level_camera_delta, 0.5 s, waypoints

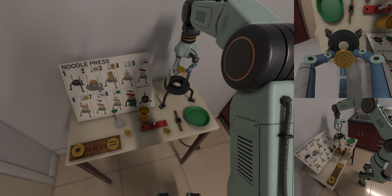R 166 440 531, 0 100 0, -96 0 28, 51, tips 0 -31 146, 32 18 146, -28 16 146. Base. Camera 653, 0 78 62, 100 0 0

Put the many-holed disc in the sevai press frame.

R500563500500501500485t500511496i485491495m515494495 B500500500
